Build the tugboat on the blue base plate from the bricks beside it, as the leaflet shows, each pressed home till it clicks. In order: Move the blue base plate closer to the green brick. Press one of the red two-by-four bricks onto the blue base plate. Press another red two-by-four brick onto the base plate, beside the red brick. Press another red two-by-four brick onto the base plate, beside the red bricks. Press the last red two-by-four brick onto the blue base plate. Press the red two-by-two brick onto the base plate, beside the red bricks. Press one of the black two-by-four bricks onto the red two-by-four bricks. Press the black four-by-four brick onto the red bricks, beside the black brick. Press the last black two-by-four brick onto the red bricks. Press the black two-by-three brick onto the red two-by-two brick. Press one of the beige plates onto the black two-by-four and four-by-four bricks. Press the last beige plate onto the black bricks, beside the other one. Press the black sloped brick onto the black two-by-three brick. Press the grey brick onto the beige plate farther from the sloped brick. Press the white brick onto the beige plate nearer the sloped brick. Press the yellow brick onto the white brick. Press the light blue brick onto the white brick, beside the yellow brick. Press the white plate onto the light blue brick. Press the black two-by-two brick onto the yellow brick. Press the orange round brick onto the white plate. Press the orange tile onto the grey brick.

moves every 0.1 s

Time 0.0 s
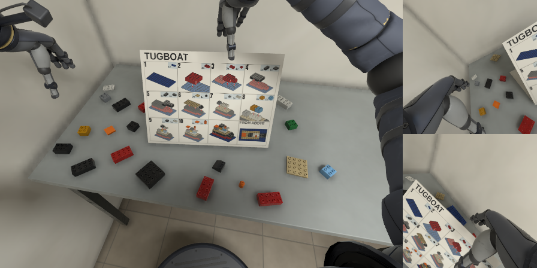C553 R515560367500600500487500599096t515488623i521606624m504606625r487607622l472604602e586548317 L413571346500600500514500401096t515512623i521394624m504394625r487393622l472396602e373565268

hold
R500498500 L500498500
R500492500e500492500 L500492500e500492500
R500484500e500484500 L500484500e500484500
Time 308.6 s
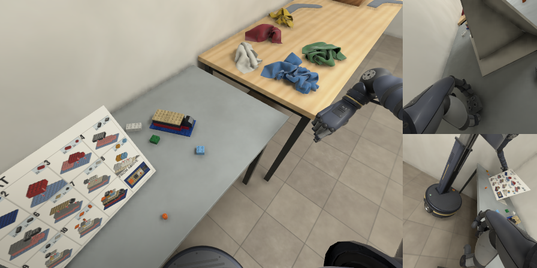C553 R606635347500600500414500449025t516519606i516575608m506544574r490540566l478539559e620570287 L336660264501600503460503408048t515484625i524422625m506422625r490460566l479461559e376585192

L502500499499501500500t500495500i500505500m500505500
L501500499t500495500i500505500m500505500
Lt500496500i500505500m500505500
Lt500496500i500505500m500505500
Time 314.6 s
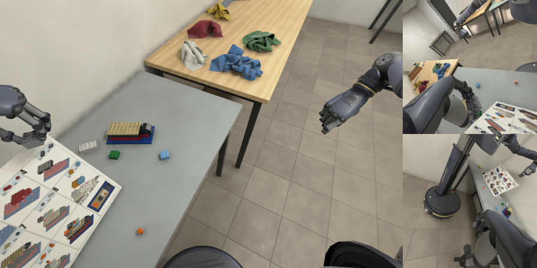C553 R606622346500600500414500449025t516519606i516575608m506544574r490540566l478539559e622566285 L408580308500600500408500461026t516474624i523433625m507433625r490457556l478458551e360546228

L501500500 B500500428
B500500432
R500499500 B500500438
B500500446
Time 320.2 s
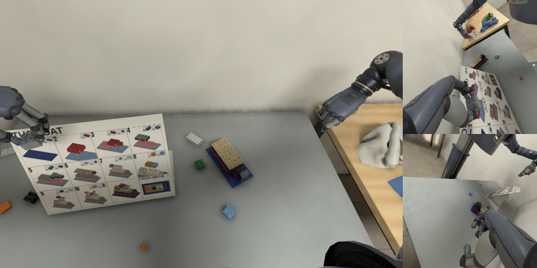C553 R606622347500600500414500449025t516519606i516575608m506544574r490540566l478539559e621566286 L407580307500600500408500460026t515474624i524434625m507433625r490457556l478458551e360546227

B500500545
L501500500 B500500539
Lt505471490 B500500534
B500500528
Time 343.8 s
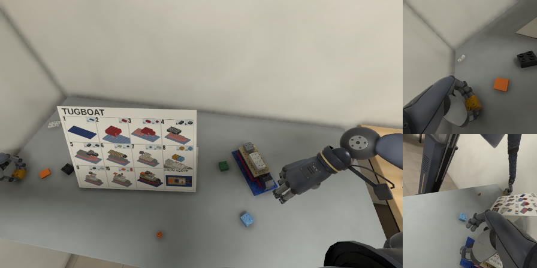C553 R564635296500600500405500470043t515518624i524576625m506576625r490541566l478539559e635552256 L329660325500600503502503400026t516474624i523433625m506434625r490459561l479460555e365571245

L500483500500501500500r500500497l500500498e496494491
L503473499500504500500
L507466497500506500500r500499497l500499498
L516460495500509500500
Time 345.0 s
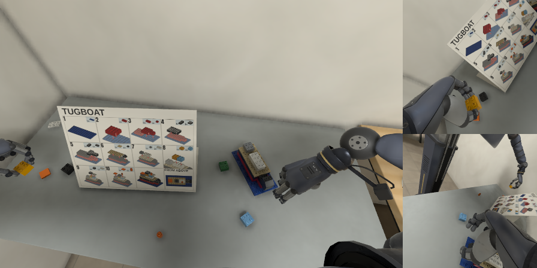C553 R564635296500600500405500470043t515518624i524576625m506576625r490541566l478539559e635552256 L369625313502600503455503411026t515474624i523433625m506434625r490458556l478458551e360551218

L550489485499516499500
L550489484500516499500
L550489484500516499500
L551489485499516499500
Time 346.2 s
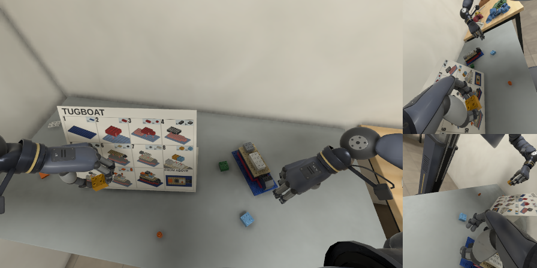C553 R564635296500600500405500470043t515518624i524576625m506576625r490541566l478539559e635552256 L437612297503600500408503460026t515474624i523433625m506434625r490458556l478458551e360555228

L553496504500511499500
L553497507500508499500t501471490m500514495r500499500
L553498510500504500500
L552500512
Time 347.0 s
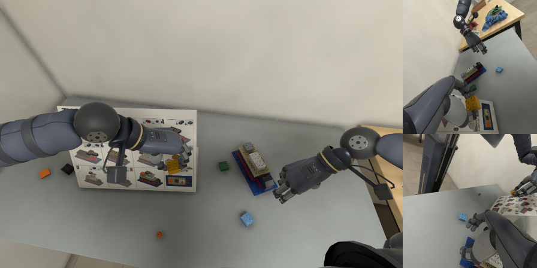C553 R564635296500600500405500470043t515518624i524576625m506576625r490541566l478539559e635552256 L483612308503600499405503469026t514474624i523434625m507433625r490457556l478458551e380567277

L549503520
L549503520
L549504521
L548503521t504472490i499513496m499515494
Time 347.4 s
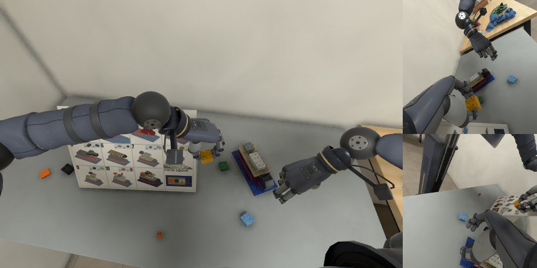C553 R564635296500600500405500470043t515518624i524576625m506576625r490541566l478539559e635552256 L505613317503600499405503469026t514474624i523434625m507433625r490457556l478458551e400571294

L548503521
L548505521e547502520
L548507521e547501516
L547511521e548503512
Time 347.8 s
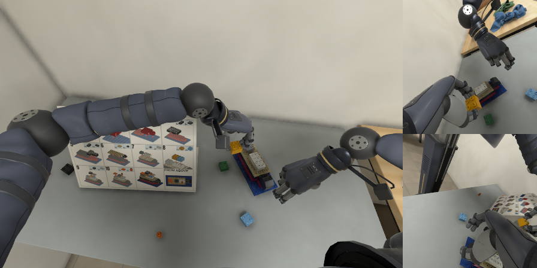C553 R564635296500600500405500470043t515518624i524576625m506576625r490541566l478539559e635553256 L527616326503600499405503469026t515474624i524434625m507433625r490457556l478458551e421572303

L546516520
L541523518
L534528516
L525531512
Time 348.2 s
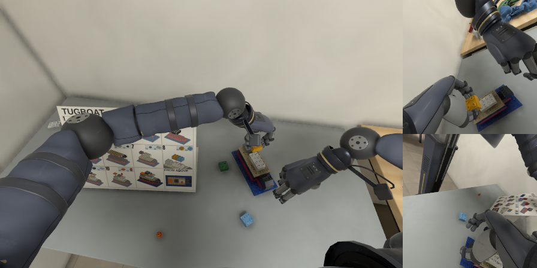C553 R563635296500600500405500470043t515518624i524576625m506576625r490541566l478539559e635552256 L544626333503600499405503469026t515474624i524434625m507433625r490457556l478458551e441576305

L516531508
L508529505
L503525503
L500519501
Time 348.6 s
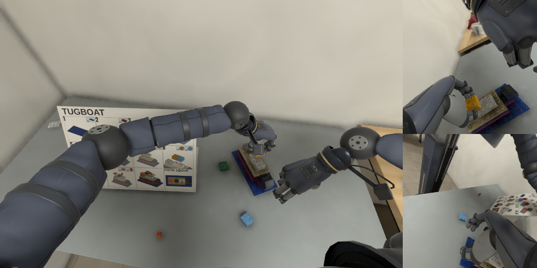C553 R564635296500600500405500470043t515518624i524576625m506576625r490541566l478539559e635552256 L548638335503600499405503469026t515474624i524434625m507433625r490457556l478458551e449582302

L499514500t504472490
L499507501
hold
L500500500
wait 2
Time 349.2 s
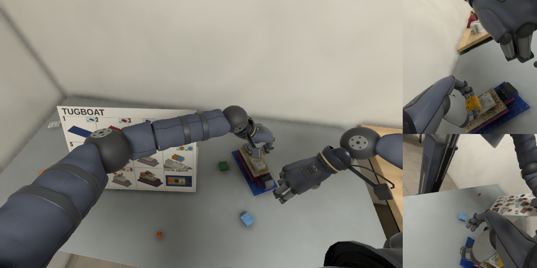C553 R564635296500600500405500470043t515518624i524576625m506576625r490541566l478539559e635552256 L548641335504600500405503469026t515474624i524434625m507434625r490457556l478458551e449584301

L499501500
L499502500500499500500
L499504500
L500505499
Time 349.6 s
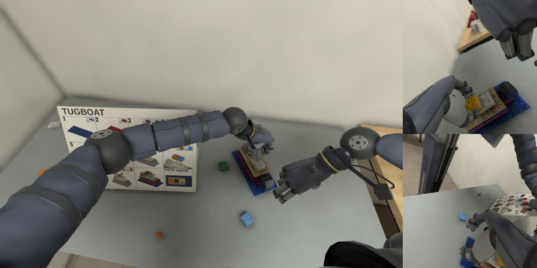C553 R564635296500600500405500470043t515518624i524576625m506576625r490541566l478539559e635552256 L548642335504600500405503468026t515474624i524434625m507434625r490457556l478458551e449585301

hold
L501502499
L501502500
L501502501
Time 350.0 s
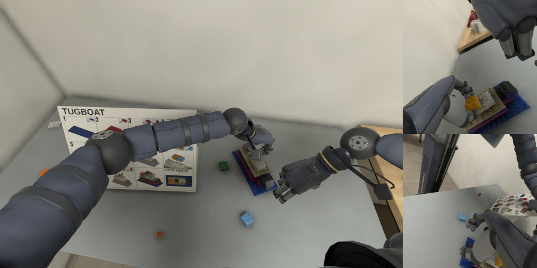C553 R564635296500600500405500470043t515518624i524576625m506576625r490541566l478539559e635552257 L548642336504600500405503468026t516474624i524434625m507434625r490457556l478458551e450585301

L500502502e500497501
R501500500
L498502501
L497502500
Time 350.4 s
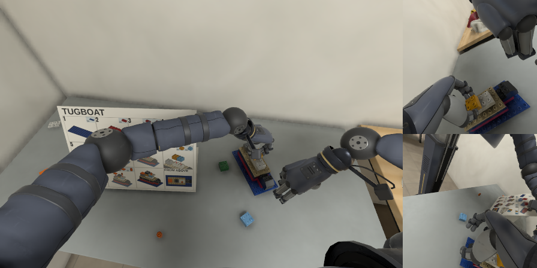C553 R564635296500600500405500470043t515518624i524576625m506576625r490541566l478539559e635552256 L548642336504600500405503468026t516474624i524433625m507434625r490457556l478458551e450584301

L497502499
L498502498
R499500500 L500502498
L501502498
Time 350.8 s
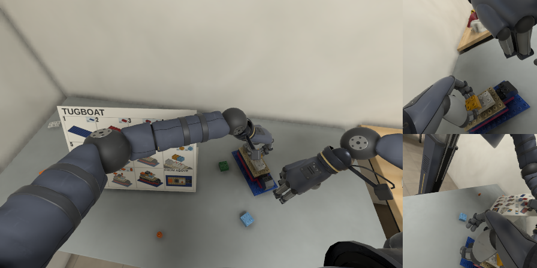C553 R564635296500600500405500470043t515518624i524576625m506576625r490541566l478539559e635552256 L548642335504600500405503468026t516474624i524434625m507434625r490457556l478458551e449584301

L501502499
L500503500
L500506501
L500509501
L500512500
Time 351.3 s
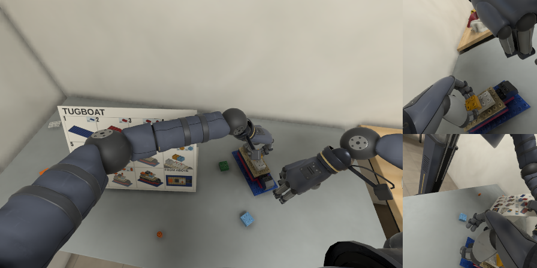C553 R564635296500600500405500470043t515518624i524576625m506576625r490541566l478539559e635552257 L548643336504600500405504468026t516475624i524434625m507434625r490457556l478458551e450585301

L500513500
R501501501 L500512500t504471490m498513495
Lt502471490m499514495
hold
hold
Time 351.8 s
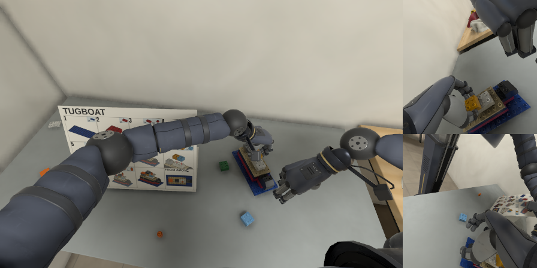C553 R564635296500600500405500470043t515518624i524576625m506576625r490541566l478539559e636552257 L549644336504600500405504468026t515475624i524435624m507435624r490457556l478458551e450585301

Rt500497500i500503500m500503500 L499506501t501484497i499506499m499507498
L499501500t500499500i500499500m499500500
L500500500t500502500i500499500m499499500
R498500500 L499501501t500502500i500497500m500498500
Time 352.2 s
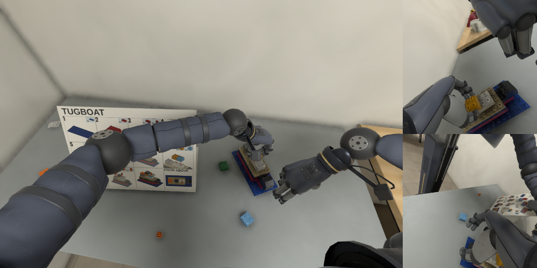C553 R564635296500600500405500470048t515515624i524578625m506579625r490541566l478539559e635552256 L548643335504600500405503468029t515477624i524433625m506434625r490457556l478458551e449585301

R489503496500498500500 Lt500503500i500496500m500496500
R479508492500495501500 L499499500t500506500i500493500m500492500r500501502l500501501
R470514488500492501500 L499492500t500505500m500492500r500503503l501503503
R463517486500490501500 L499484500t500503500i500496500m500495500r500502506l501502505
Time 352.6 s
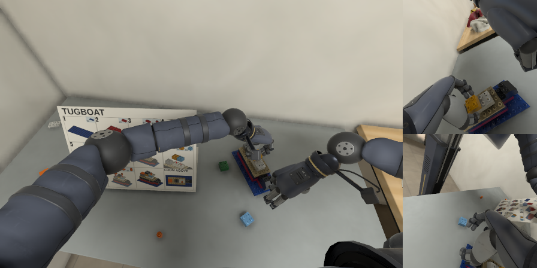C553 R555639293499600500407499463048t515515624i524579625m506579625r490541566l478539559e634559261 L548642335504600500405503468041t515482624i524427625m506426625r490459558l478459552e449585301

R460520485500489501500e486536526 L494477496500498500500r500501504
R461522485500489501500 L487473490500497500500t500499500i500499500r500500503l500500502
R468524488500491501500 L477475481500496500500r500500502l500500503
R477527490499493501500 L468482473499494500500r500500502e460493501
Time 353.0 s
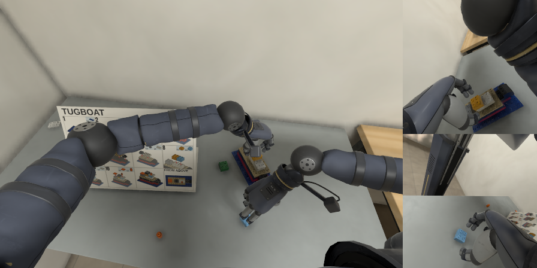C553 R539649286498600499414498449048t515515624i524579625m506579625r490541566l478539559e627575271 L542632331504600500407504464042t515482624i524425625m506425625r490460562l478461556e440581303

R488526495500495500500 L462489470499493500500r500500502l500500503
R496523498 L460495468500493501500r500500502
R499518499500499501500 L460499467500493501500r500500502
R500513499 L459500467499493501500r500500502l501500501
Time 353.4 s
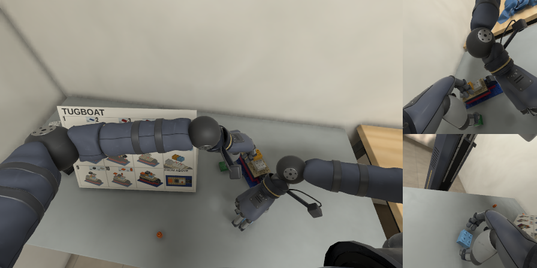C553 R536659285498600498417497445048t515515624i524579625m506579625r490541566l478539559e623583273 L525628317504600501411504454042t515482624i524425625m506425625r490460565l478461559e421582300

R501507500500500500500 L458501469499492501500
L457502471499492501500
R500500500 L455503473499492501500
L454504475499492501500e460501474
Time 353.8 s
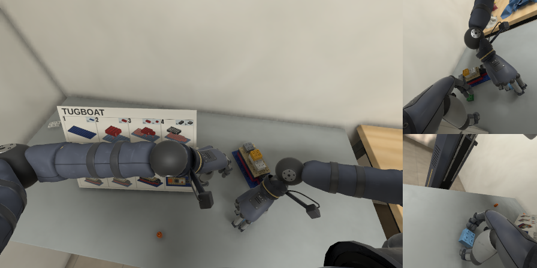C553 R536661285497600498417497445048t515515624i524579625m506579625r490541566l478539559e622583273 L506628304503600501418503443042t515482624i524425625m506425625r490460566l479461560e403585290

L453505478499492501500e459497471
L452505481499491502500e459496467
R500500500 L451506483499491502500e458493462
L451506486500492501500
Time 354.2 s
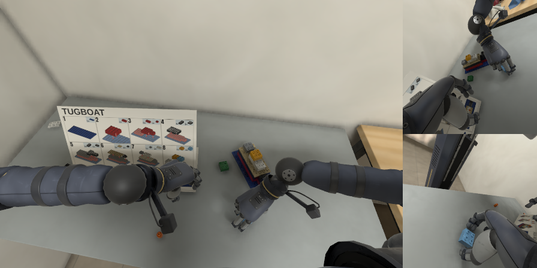C553 R536661285497600498417497445048t515515624i524579625m506579625r490541566l478539559e622583273 L484630296502600501426502433042t515482624i524425625m506425625r490460566l479461560e384583275

L450506489500492501500
L449507491499492501500
L449508494499493500500
L450507496499493500500
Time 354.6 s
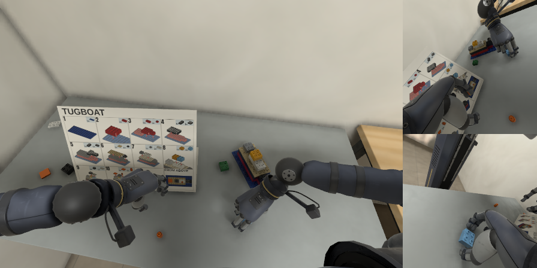C553 R536661285497600498417497445048t515515624i524579625m506579625r490541566l478539559e622583273 L462633292501600501435501424042t515482624i524425625m506425625r490460566l479461560e368575252

L450507496500493501500
L450507496500493501500
L454506496500494501500
L460505497500495501500
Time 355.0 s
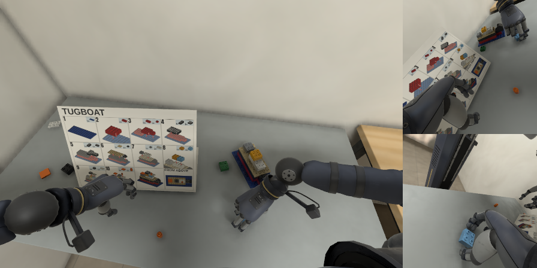C553 R536661285497600498417497445048t515515624i524579625m506579625r490541566l478539559e622583274 L440636290500600501443501418042t515482624i524425625m506425625r490460566l479461560e361562231

L468505498499496500500
L476504499499497500500
L488502500
L497500500
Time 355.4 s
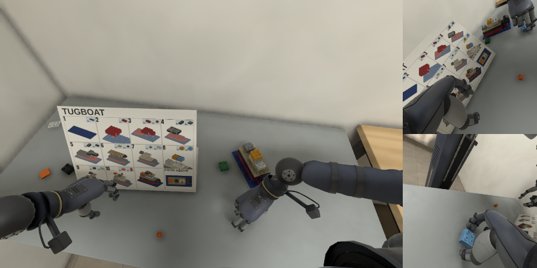C553 R536661285498600498417497445048t515515624i524579625m506579625r490541566l478539559e622583274 L430638289500600500446500416042t515482624i524425625m506425625r490460566l479461560e360556223

L500500500
hold
Rt500505500i500496500m500496500
Ri500495500m500495500
R500499500t500505500
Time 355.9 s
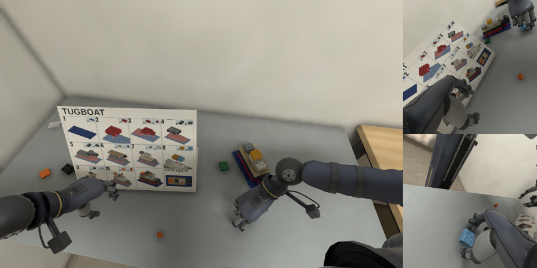C553 R536661285498600498417497445041t515519624i524575625m506575625r490541566l478539559e622583273 L430638289500600500446500416042t515482624i524425625m506425625r490460566l479461560e360556223

Rt500504500i500496500m500496500
Rt500503500i500496500m500496500
Rt500503500i500496500m500496500
Rt500503500i500496500m500496500
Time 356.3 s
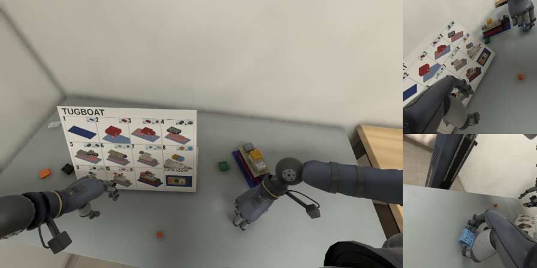C553 R536661285498600498417497445032t515523624i524570625m506570625r490541566l478539559e622583273 L430638289500600500446500416042t515482624i524425625m506425625r490460566l479461560e360556223

Rt500503500i500496500m500496500
Rt500503500i500496500m500496500
Rt500499500i500496500m500495500
Rt500506499i499498500m500498499
Rt501518495i499494498m499494497r500500497l501500498
Rt503529491i498490497m499490496
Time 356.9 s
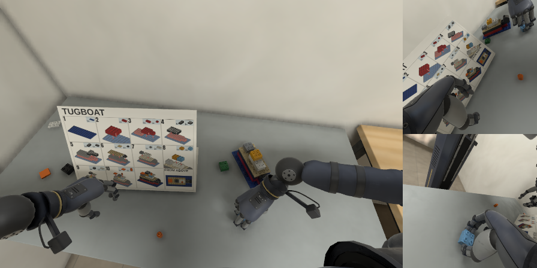C553 R536660285498600498417497445028t515524624i524567625m506567625r490541566l478539559e622583273 L430638289500600500446500416042t515482624i524425625m506425625r490460566l479461560e360556223

Rt503529490i498487496m499488495r500500497l501501497
Ri498486496m500486495r500500497
Ri498485496l501500498
R500499499r500500497l500500498
